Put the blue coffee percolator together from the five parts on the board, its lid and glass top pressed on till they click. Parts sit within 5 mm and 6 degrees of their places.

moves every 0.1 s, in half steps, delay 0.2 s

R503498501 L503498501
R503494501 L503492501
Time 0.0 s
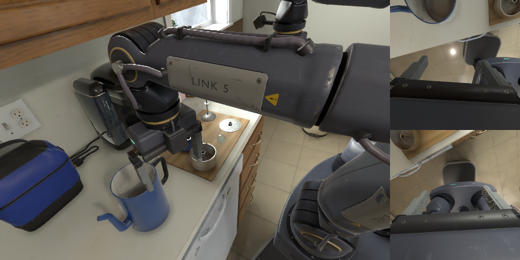C538 R550564377500600500578500563110e627518380 L479575316500600500578500563110e546522276

R502480499e500482500 L502478499e500482500
R504464498e500464500 L504462498e502464499
R504452498e500454500 L504452498e500454500
R504452500e500458500 L504452500e500458500
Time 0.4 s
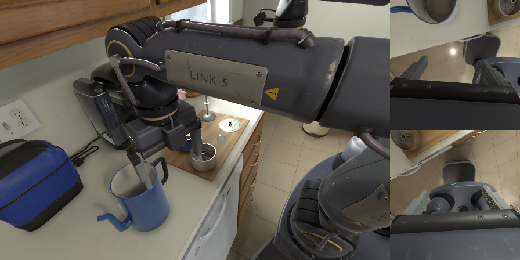C538 R549561377500600500578500563110e627517380 L479572316500600500578500563110e546521276

R503458501e500458500 L503458501e500458500
R503474501e502464499 L503474501e500464500
hold
hold
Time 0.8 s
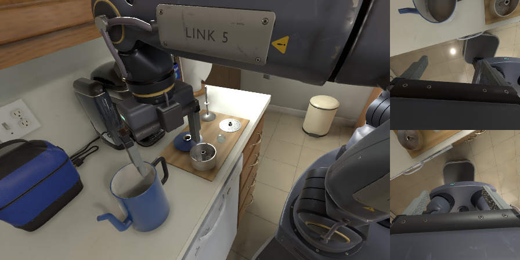C538 R550553377500600500578500563110e627508380 L479563316500600500578500563110e546511276

hold
hold
hold
B501497500
B506486500
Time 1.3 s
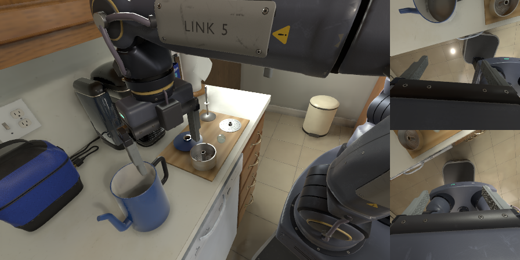C538 R550552377500600500578500563110e627506380 L479562316500600500578500563110e546509276

B512471500
B517458500
B519453500
B518456500
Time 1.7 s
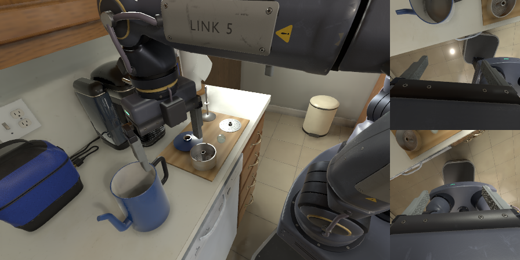C538 R552552381501600501578499563110e630506386 L481562320500600500578499563110e549509281

R497498495 B514466500
B508481500
hold
hold
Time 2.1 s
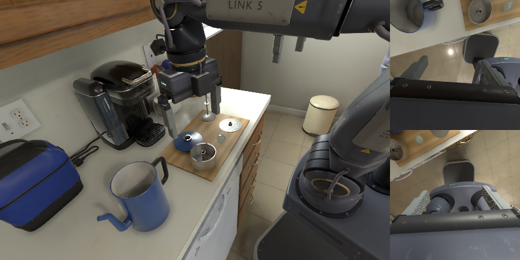C538 R562552400500600500578500563110e639506402 L492562339500600500578500563110e558509298

hold
hold
hold
hold
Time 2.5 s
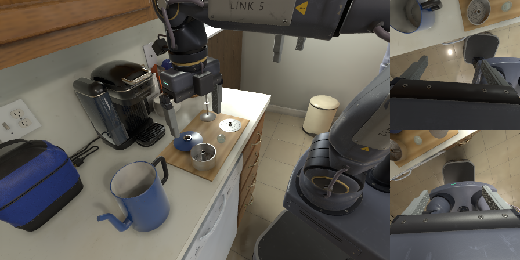C538 R562552400500600500578500563110e640506404 L492562339500600500578500563110e559509300

hold
R504498500 L504500503500500500460
R521500507 L504504522500500500460
R542500517 L506510548500500500460
R564498531 L508516579
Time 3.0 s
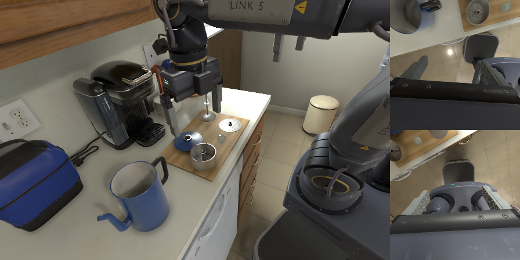C538 R563552401500600500578500563110e640506404 L492562340500600500578500563110e559509300

R578498537 L509522600500500500460
R588498539 L509526614500500500460
R588498539 L509526614501500502466
R586498538 L508526612
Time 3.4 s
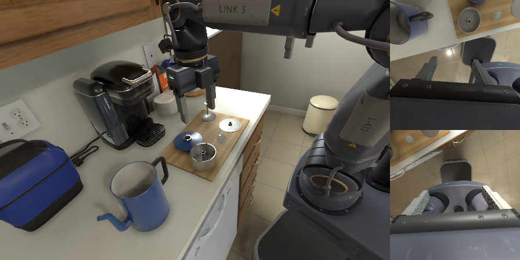C538 R574552406500600500578500563110e651506406 L493566355500600500578500563070e552509304

R582498535 L508526612
R568500529 L509526614
R545500520 L508526612
R524498508 L508526612
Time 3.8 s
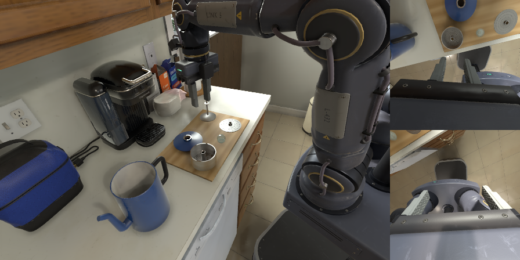C538 R592552414500600500578500563110e668509408 L494572379500600499578500563036e540510315

R510498502 L506526613
L507526610
L508528612
L508526612
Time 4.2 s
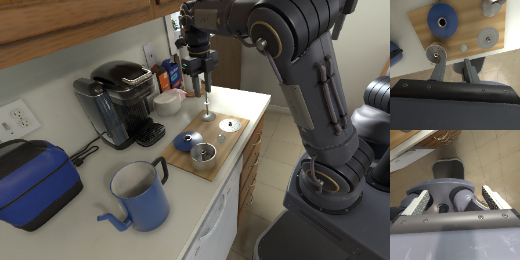C538 R598552417500600500578500563110e674511408 L496577403500600499578500563036e529514332

L508526612
L507526610
L507524599
L506518580
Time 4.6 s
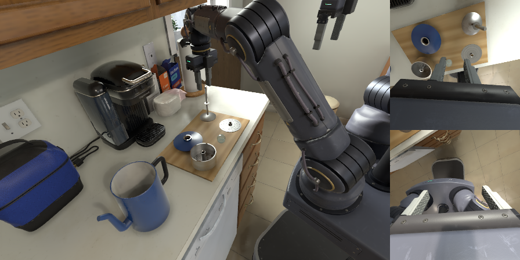C538 R598552417500600500578500563110e674511408 L498583427500600499578500563036e524522353

L502512555
L502504526
hold
hold
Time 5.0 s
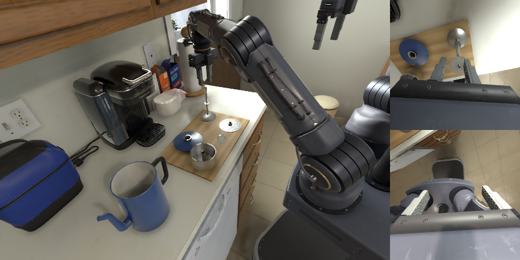C538 R598552417500600500578500563110e674511408 L499587444500600499578500563036e524532370

L501500497
hold
hold
R501498497 L501498497
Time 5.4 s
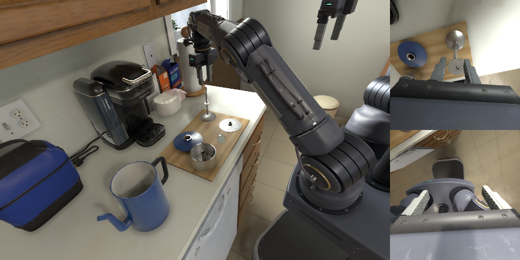C538 R598552417500600500578500563110e674511408 L499588445500600500578500563036e524533371

hold
R503498496
hold
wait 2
L502518499
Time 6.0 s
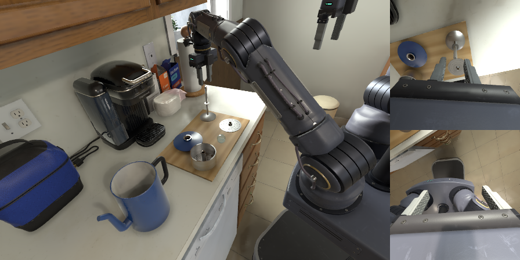C538 R598552417500600500578500563110e674511408 L499588445500600500578500563036e524533371

L500540500
L499556498
L499560498
L502556499
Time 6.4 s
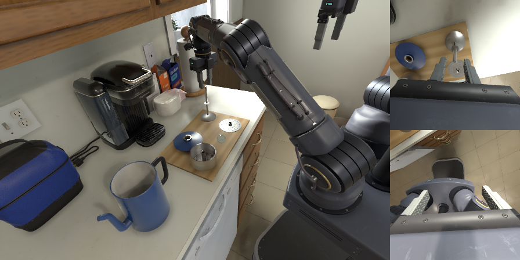C538 R598552417500600500578500563110e674511408 L499593446500600500578500563036e523533371

L502544499
L501526497
hold
hold
